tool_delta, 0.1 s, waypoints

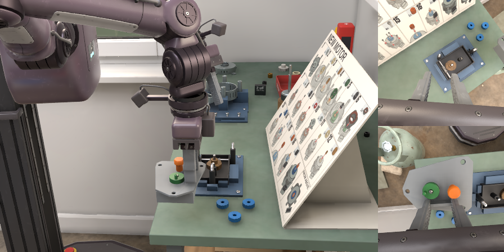R -15 467 787, 0 100 0, 11 0 99, 35. L 32 425 1012, 29 90 -33, -70 -4 -72, 34. Base. Camera 571, -2 43 90, 100 4 0

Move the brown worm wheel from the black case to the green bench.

R500499516500500499465 L521529524500501501500 B500500500
